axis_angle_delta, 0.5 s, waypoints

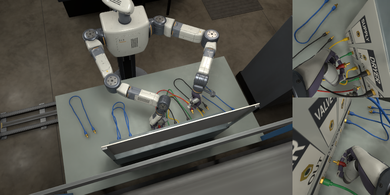R 687 61 44, 42 33 -85, -3 -93 -38, 3, tips 18 33 107, 19 57 110, 6 45 62, -10 43 55, -22 42 51. L 647 259 140, 46 -68 -57, 0 -64 77, 4, tips 18 -32 107, 18 -57 108, 6 -46 61, -10 -43 55, -22 -42 50. Base. Camera 983 -146 1350, -37 13 -92, 27 96 2

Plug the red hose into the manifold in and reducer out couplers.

right position: 0.4 -0.1 0.2; rotation: -0.61 0.34 -0.71 0.7; gripper: 0.0; thumb: 0.0 0.6 -0.4; index: 0.2 -1.5 -1.0; middle: 0.0 0.0 0.0; ring: 0.0 0.0 0.0; little: 0.1 0.0 0.1
left position: 0.0 0.0 0.0; gripper: 0.0; thumb: 0.0 -0.7 -0.4; index: 0.3 1.3 -0.8; middle: 0.0 0.1 0.1; ring: 0.0 0.0 0.0; little: 0.1 0.0 0.0
